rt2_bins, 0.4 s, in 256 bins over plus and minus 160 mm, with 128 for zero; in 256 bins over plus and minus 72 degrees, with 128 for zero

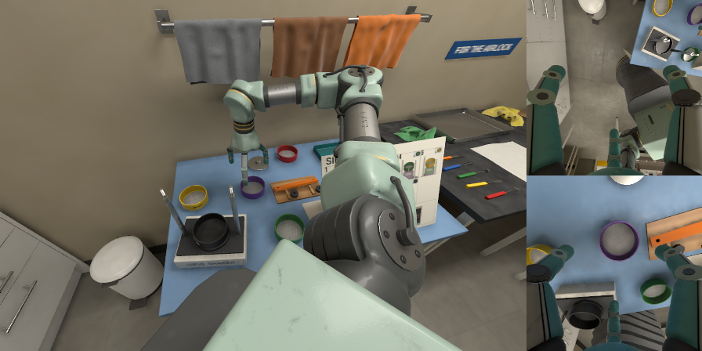R 410 -440 946, -1 0 -100, -100 -7 1, 126, tips 0 -71 147, 62 36 147, -62 36 147. L 476 69 1380, 0 0 -100, 0 -100 0, 142, tips 0 82 147, 71 -41 147, -71 -41 147. Base. Head -54 44. Camera 73 -69 1389, 42 -58 -70, -81 -59 0

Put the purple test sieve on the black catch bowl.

0 127 118 69 128 128 127 41 128 131 128 125 126 128 131 126 128 128 128 128 128 128 128 0 128 128 128 128 128 128 128 128 128 128 128 128 128 128
